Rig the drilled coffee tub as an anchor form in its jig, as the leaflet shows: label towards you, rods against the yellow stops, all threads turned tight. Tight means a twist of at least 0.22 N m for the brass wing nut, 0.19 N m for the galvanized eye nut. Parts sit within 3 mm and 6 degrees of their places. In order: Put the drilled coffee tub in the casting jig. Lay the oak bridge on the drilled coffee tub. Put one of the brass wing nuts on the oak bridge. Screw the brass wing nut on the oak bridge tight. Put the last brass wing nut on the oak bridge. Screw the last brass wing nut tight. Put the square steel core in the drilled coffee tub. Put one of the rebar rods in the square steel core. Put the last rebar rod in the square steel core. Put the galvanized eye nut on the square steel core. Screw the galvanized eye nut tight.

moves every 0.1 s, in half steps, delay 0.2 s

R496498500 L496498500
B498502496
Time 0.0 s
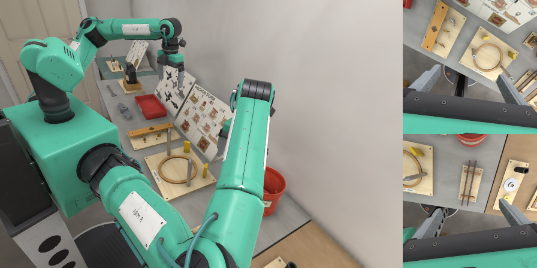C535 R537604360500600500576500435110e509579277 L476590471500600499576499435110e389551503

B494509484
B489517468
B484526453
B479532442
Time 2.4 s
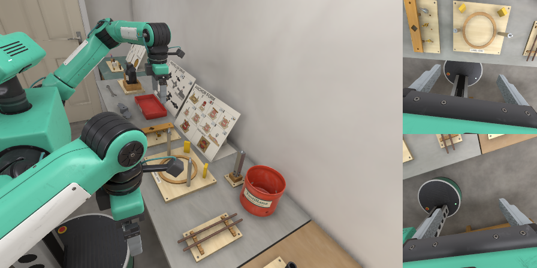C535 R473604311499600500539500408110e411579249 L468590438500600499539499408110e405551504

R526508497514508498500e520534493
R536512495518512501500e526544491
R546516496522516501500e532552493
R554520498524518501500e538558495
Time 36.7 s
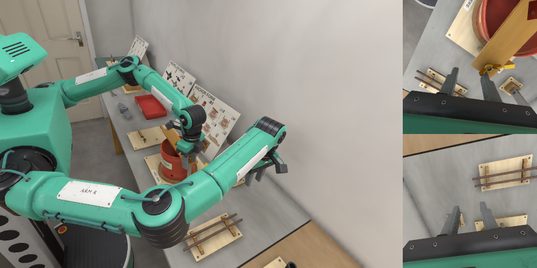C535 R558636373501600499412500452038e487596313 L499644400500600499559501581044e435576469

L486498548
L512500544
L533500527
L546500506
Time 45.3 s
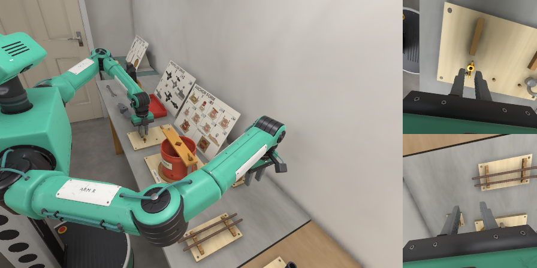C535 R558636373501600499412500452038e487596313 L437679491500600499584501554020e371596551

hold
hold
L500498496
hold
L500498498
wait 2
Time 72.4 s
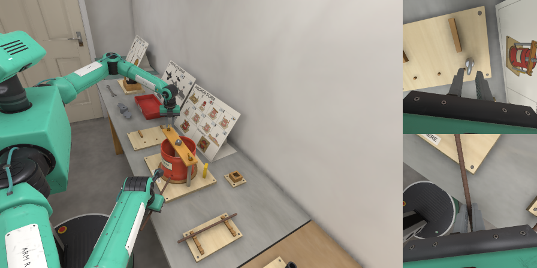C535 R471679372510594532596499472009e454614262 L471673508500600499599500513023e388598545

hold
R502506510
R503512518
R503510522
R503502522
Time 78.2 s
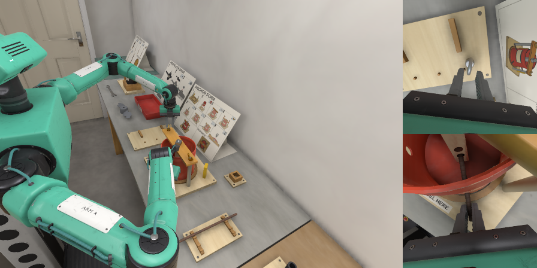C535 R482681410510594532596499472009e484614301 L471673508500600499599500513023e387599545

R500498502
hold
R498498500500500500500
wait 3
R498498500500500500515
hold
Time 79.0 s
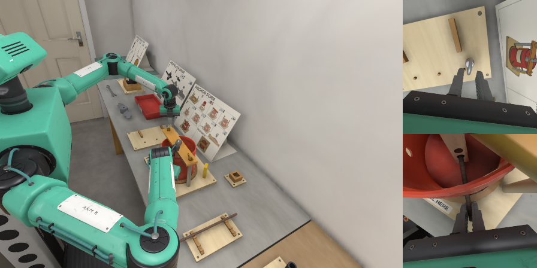C535 R482681410510594531596499472009e484614301 L471673508500600499599500513023e387599545

hold
hold
R496492494
R493474480
R495462462502504500500
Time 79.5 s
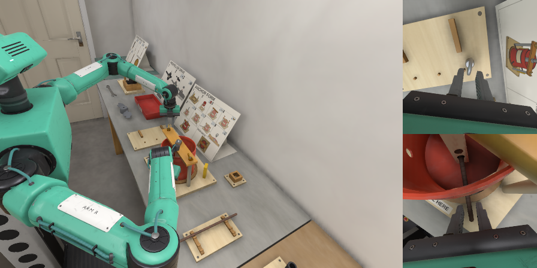C535 R482681410510594531596499472024e484613301 L471673508500600499599500513023e387599545

R508460442502512498500
R526470429500520500500
R545488423500530500500
R557502422500536500500
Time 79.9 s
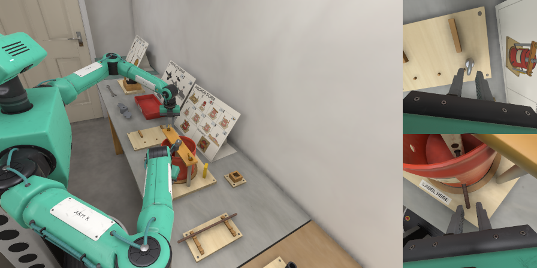C535 R483675403512594532595499468024e480611293 L471673508500600499599500513023e387599545

R561508422500538500500e460502447
R559508422500538500500
R559508422500538500500
R559508420500538500500
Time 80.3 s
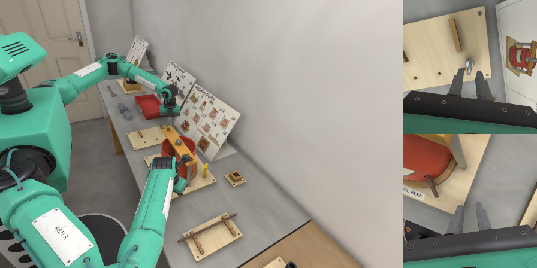C535 R495675384520594528583499444024e469612276 L471673508500600499599500513023e387599545

R561506422500538498500
R559506424500536498497
R553506428500534500500
R546506438500530500500
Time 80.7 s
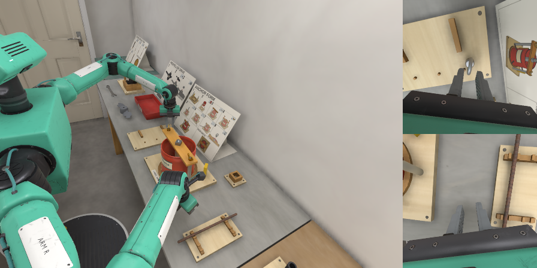C535 R508676368527594522564500424024e461614268 L471673508500600499599500513023e387599545

R534502453498524498500
R521500471498516498500
R508500488
hold
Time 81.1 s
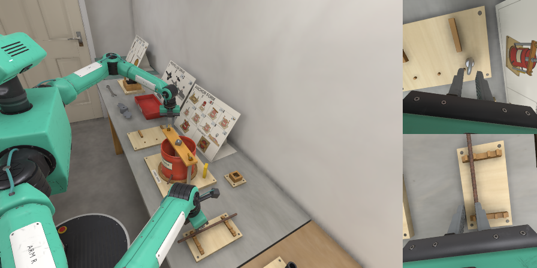C535 R516678357530594517549499413021e457614265 L471673508500600499599500513023e387599545

hold
hold
R496516500e506498502
R496536498e508502506
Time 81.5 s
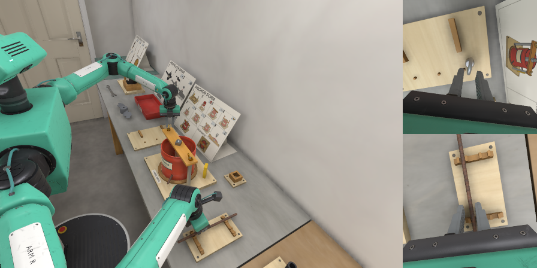C535 R518678355531594515547499412021e457615264 L471673508500600499599500513023e387599545

R496544498e508506506
R496538500
R498520500500500500500
hold
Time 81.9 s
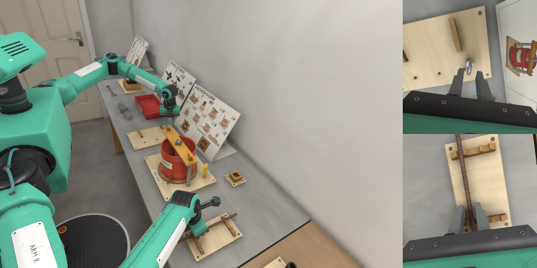C535 R517685355531594515547499412021e458615265 L471673508500600499599500513023e387599545

hold
hold
R498498500500500500479
hold
hold
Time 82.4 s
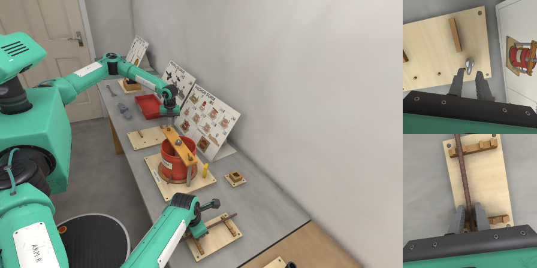C535 R517687355531594515547499412020e458616265 L471673508500600499599500513023e387599545

hold
R498484502
R496460502
R484438513500502500500
R463426533500508500500
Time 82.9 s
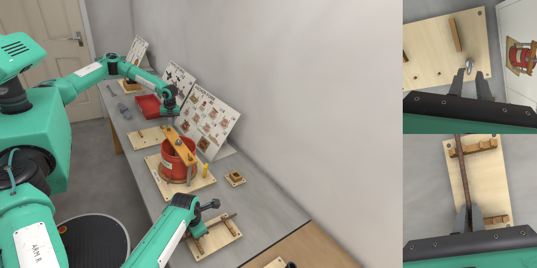C535 R517687355531594515547499412009e458615265 L471673508500600499599500513023e387599545

R446424550500512500500
R438428558500512500500
R436432560500512500500e537470537
R434432562500512500500e542466545
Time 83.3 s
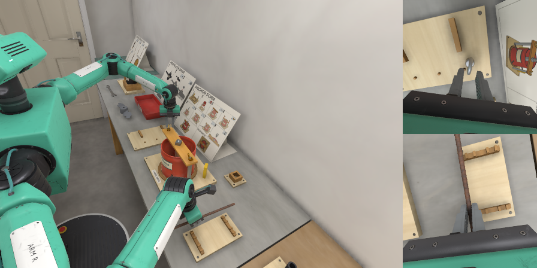C535 R511673361531594514542499409009e459613267 L471673508500600499599500513023e387599545

R436432560500512500500
R436432560500512500500
R438432560500512500500
R438432562500514500500
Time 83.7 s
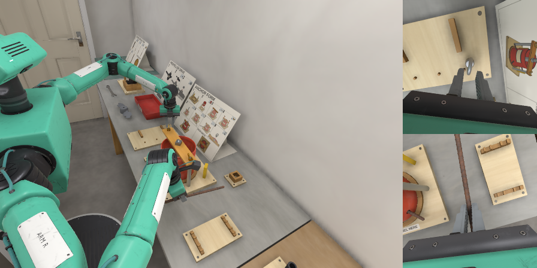C535 R496657375533594510532499405009e470605278 L471673508500600499599500513023e387599545

R436434564500514500500
R434436564500512500500e539442585
R432444566500512500500
R430456570502512500500
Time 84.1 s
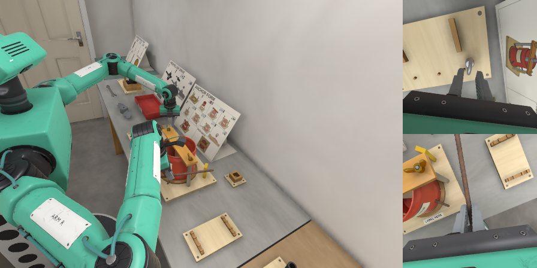C535 R483643388533594507523499403009e479594295 L471673508500600499599500513023e387599545

R425470573500514500500
R425484575500514500500
R423496577500514500500e518460627
R421504575502512500500e508466628
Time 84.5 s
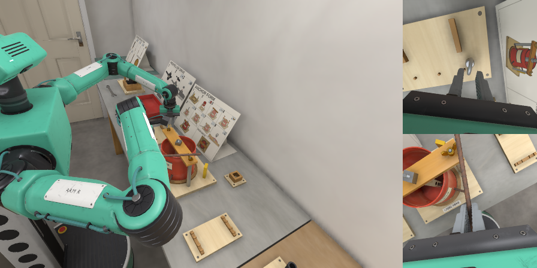C535 R469635403534594503513499401009e485584318 L471673508500600499599500513023e387599545

R421508575502512498500e500472630
R423512573500512500500e491480632
R423516573500512500500e485484630
R425516573502512500500e478490625
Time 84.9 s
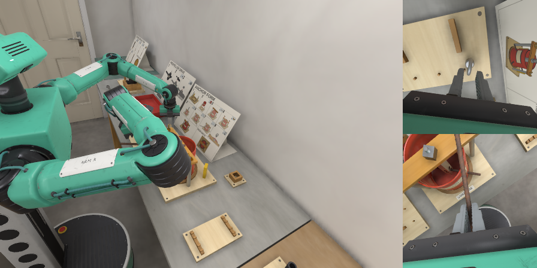C535 R453636420535594500503499400009e485577347 L471673508500600499599500513023e387599545

R425518575502512500500e470494623
R425522575500514500500
R431532572500514500500
R440548568502514500500
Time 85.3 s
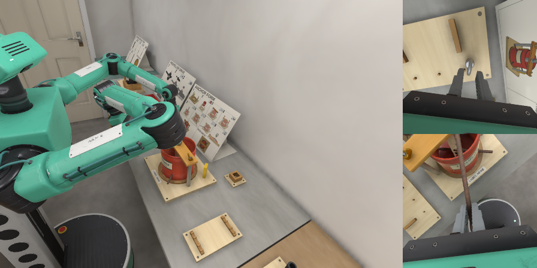C535 R437641436535594497494499400009e479575373 L471673509500600499599500513023e387599545

R456568557502516500500
R475586541502516500500
R491594528502514500500
R499594520502514500500
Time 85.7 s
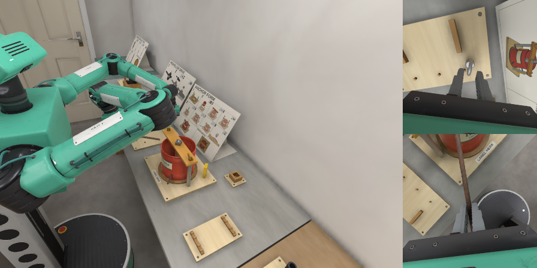C535 R426653450534594493482499402009e472582392 L471673509500600499599500513023e387599545

R504578514500510500500
R504558508500508498500
R502532504
hold
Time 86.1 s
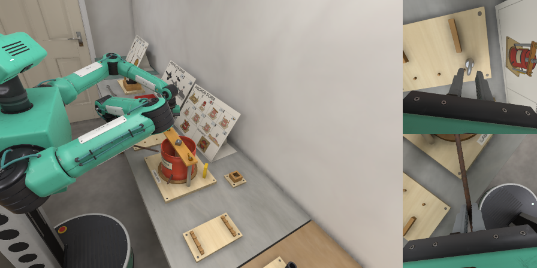C535 R426671454533594490474499404009e471592399 L471673509500600499599500513023e387599545

hold
hold
hold
R498498496
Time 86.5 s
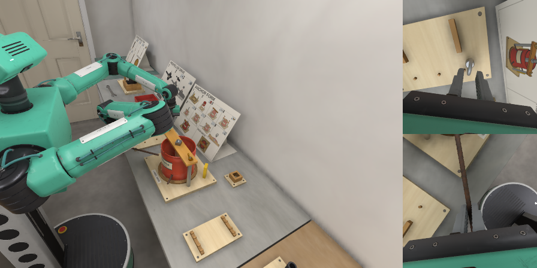C535 R426674455534594490472500404009e471593400 L471673509500600499599500513023e387599545

R500498494
hold
hold
hold
R508502494
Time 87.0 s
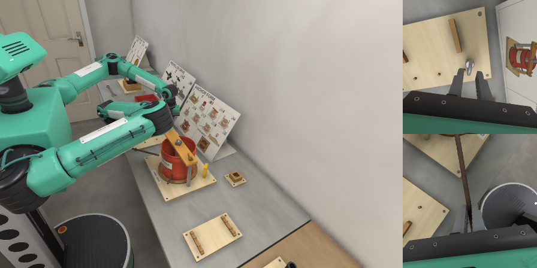C535 R426674454534594490472500404009e471593399 L471673509500600499599500513023e387599545

R518506495500502500500
R524504493
R522500493
R520498491
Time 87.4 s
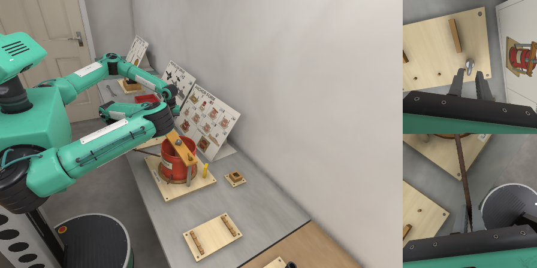C535 R429675454534594489472499404009e472593398 L471673509500600499599500513023e387599545

R520496491
R528496489
R536498487
R545498486
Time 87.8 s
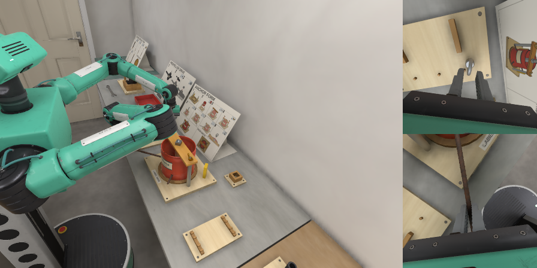C535 R434675452534594490472499404009e475593393 L471673509500600499599500513023e387599545

R545496484
R547496484
R545496484
R545498486
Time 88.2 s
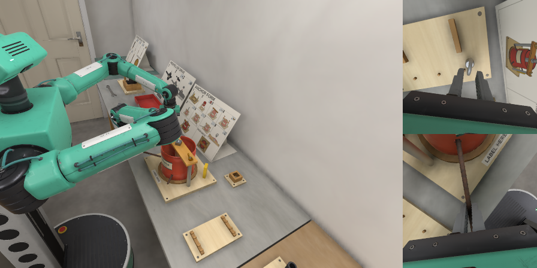C535 R444675449533594489472499404009e479592386 L471673509500600499599500513023e387599545

R545498486
R547498484
R545496484
R545496484e511496468
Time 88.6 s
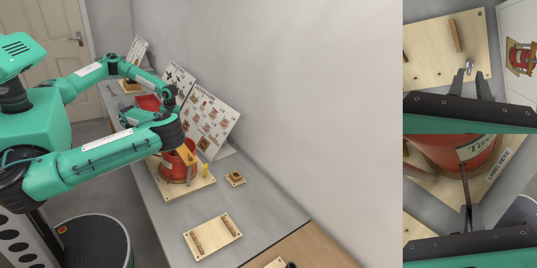C535 R454675447533594489472499404009e483592379 L471673509500600499599500513023e387599545

R545496484e509494470
R541496485
R532498487
R518498493
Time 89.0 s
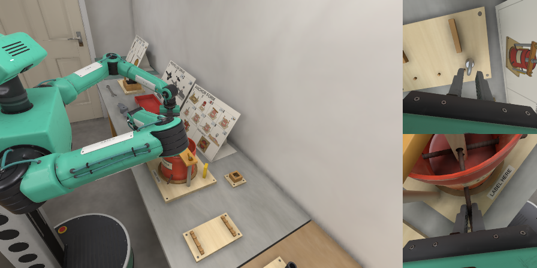C535 R463675444533594489472499404009e485591372 L471673509500600499599500513023e387599545

hold
hold
hold
hold
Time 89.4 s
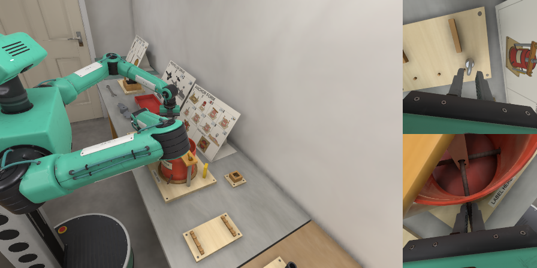C535 R466675443534594489472499404009e486591370 L471673509500600499599500513023e387599545

R500498496502500500510 L498510498
R496498498502500500509 L498524500
R478500503 L498534500
R456502508500498498500 L498536500
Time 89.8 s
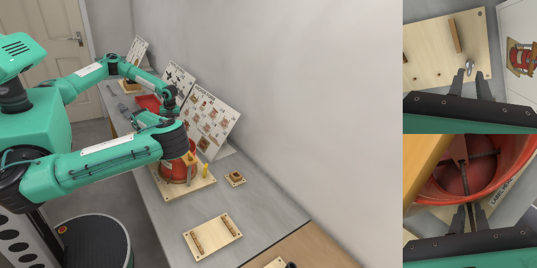C535 R466675443533594490472500404018e486591370 L471676509500600499599500513023e387600545

R437502514 L498530498
R427502515 L498524498
R440502512500498500500 L498512498
R458500509
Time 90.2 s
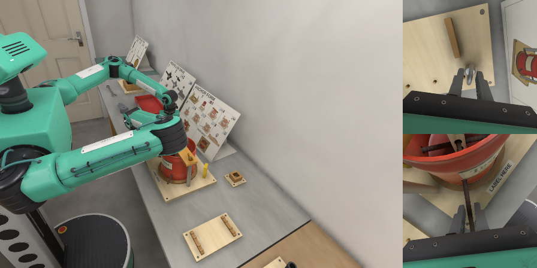C535 R456676446534593490472500404018e484591375 L471682509500600499599500513023e388603545

R478498503
hold
hold
R500500498500500500482
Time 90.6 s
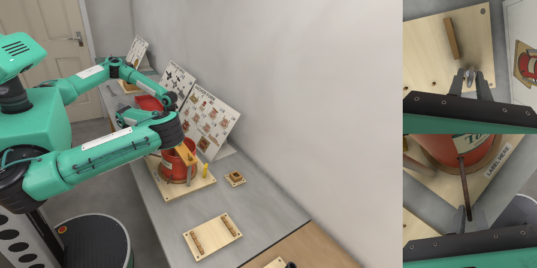C535 R449676447535593491473500404018e481592382 L471683509500600499599500513023e388604545

hold
hold
hold
R500498496
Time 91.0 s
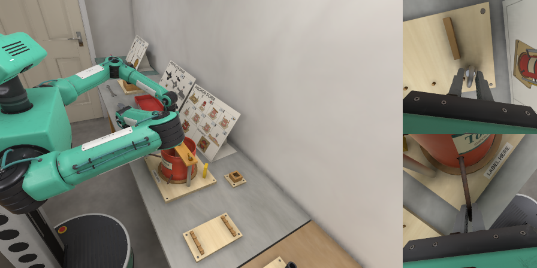C535 R449676447535593490473500404009e481592382 L471683509500600499599500513023e388604545

R510496494
R522496491
R536496487
R545496484
R549498484
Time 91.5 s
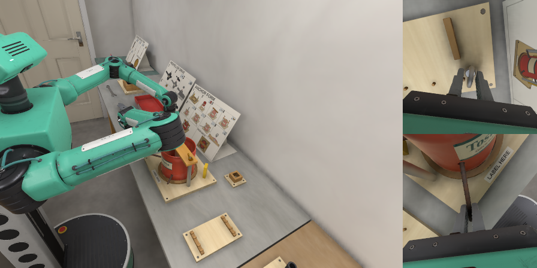C535 R453676446534593490473500404009e483592379 L471683509500600499599500513023e388604545

R547498484
R532498487
R522498491
R512498494
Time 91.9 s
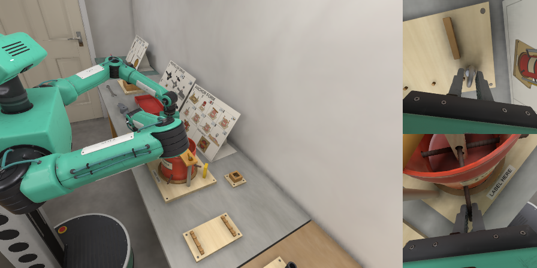C535 R462676443534594491473500404009e485592372 L471683509500600499599500513023e388604545

R510498494
hold
hold
hold
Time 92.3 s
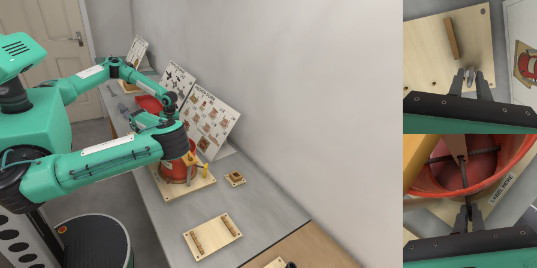C535 R464676443534594490474500404009e486592370 L471683509500600499599500513023e388604545

hold
L500498498
L502498498
L502498496
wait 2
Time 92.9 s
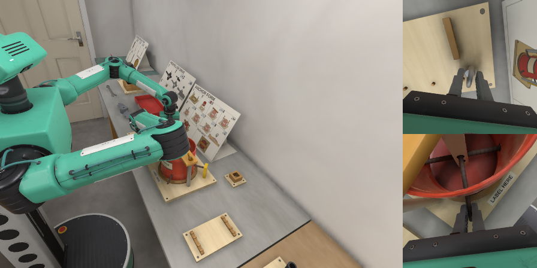C535 R464676443534594490474500404009e486592370 L471683509500600499599500513023e389604545

hold
R500498498500500500500
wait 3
R500498496500500500515 L500498498502498500477
hold
hold
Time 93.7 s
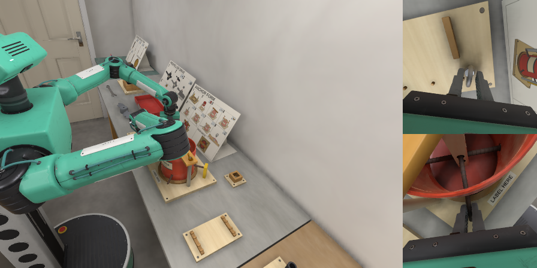C535 R464676443534594490473500404012e486592370 L471683509500600499599500513022e389604545

hold
R492492500 L498488496
R480474503500500498500 L498466494
R470450501502500498503 L502446486500494498500
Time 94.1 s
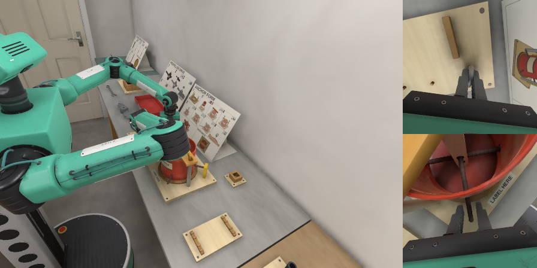C535 R465676443534594490473499404024e486592370 L471683509500600500599500514008e389604545

R470424487502498502500 L505436472500480500500
R483408469502496504504 L508434456500470500500
R502408450502494506500 L512434448500464500500
R516418433502492508504 L512436446500462500500
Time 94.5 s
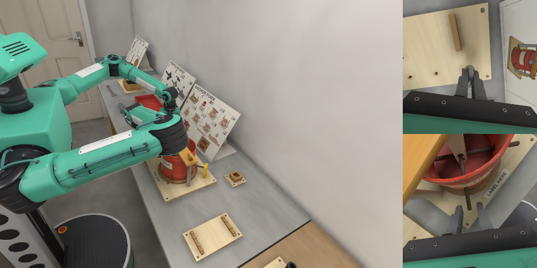C535 R459664442534594491474500403031e485584367 L472673505500600499597500523008e390598544

R525436419502492510500 L512438448500462500500e527462475
R529456407502492510505e506490378 L512438448500462500500
R530476397500492508500 L512436448502462500500
R532490393500492508504 L510436448500462500500
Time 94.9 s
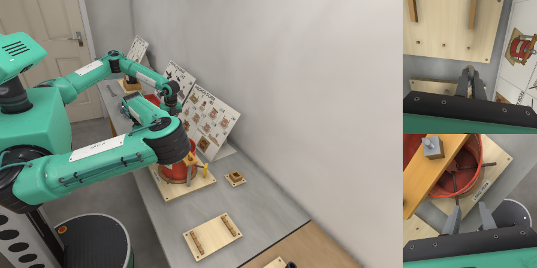C535 R462650430529595494479501402035e486579351 L474662496501600499589500545008e393593540

R532500393500492508500 L510438448500464500500
R532504395502492508503 L512440450500464500500
R532506397502494506500e472532371 L512440448500464500500
R532508395500494506504e462532373 L510444446500462500500
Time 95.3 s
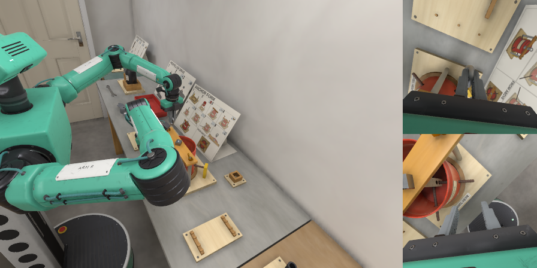C535 R470647406523597497486500401047e485584315 L477647484500600500571500570008e399583533

R530508395500492508500e454538378 L510448444500462498500
R530508397500492508504 L512456442500462498500
R532508397500494506500 L514462440500464500500
R532508399500494506504 L514472436500464500500
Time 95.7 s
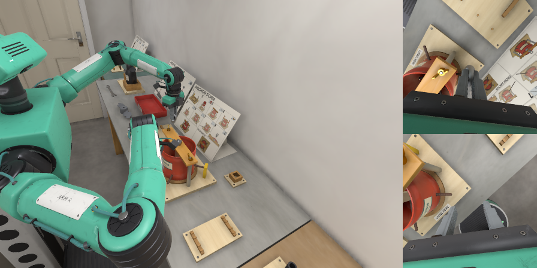C535 R476649386518598499491500400051e478590295 L479637474500600500552500585008e403577528

R529506405498494506500 L514476432500462500500
R523504419498494506500 L514482430500462498500
R518502441500496504500 L517490425500464498500e538480439
R511502464500498502500 L517496419500464498500e540482433
